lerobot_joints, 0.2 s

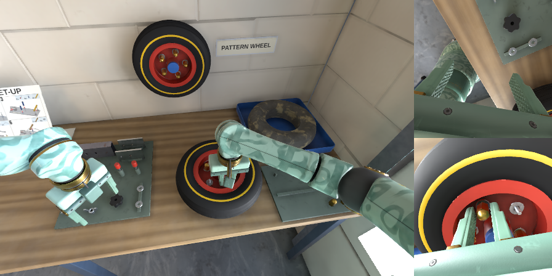R joints 47 24 -64 89 86 -113 -88, 440 -126 103, 1 0 -100, 2 100 0, 23. L joints 95 50 -117 118 -123 79 98, 374 227 187, -1 0 -100, 77 -64 0, 87. Torso joints 459. Base. Head -9 47. Camera 110 -12 676, 67 -10 -73, -15 -99 0
{"right_j1.pos": 47.2, "right_j2.pos": 24.4, "right_j3.pos": -63.7, "right_j4.pos": 89.4, "right_j5.pos": 85.9, "right_j6.pos": -112.7, "right_j7.pos": -87.7, "right_grip.pos": 21, "left_j1.pos": 94.7, "left_j2.pos": 49.9, "left_j3.pos": -117.4, "left_j4.pos": 117.7, "left_j5.pos": -123.3, "left_j6.pos": 78.8, "left_j7.pos": 97.9, "left_grip.pos": 79, "t1.pos": 458.5, "forward.pos": 0.0, "left.pos": 0.0, "turn_left.pos": 0.0, "pan.pos": -8.6, "tilt.pos": 47.1}

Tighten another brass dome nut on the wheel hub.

{"right_j1.pos": 47.8, "right_j2.pos": 24.9, "right_j3.pos": -64.9, "right_j4.pos": 89.5, "right_j5.pos": 86.1, "right_j6.pos": -111.4, "right_j7.pos": -117.0, "right_grip.pos": 21, "left_j1.pos": 94.8, "left_j2.pos": 49.9, "left_j3.pos": -117.3, "left_j4.pos": 117.8, "left_j5.pos": -123.3, "left_j6.pos": 78.8, "left_j7.pos": 97.9, "left_grip.pos": 79, "t1.pos": 458.5, "forward.pos": 0.1, "left.pos": 0.0, "turn_left.pos": 0.0, "pan.pos": -8.8, "tilt.pos": 47.0}
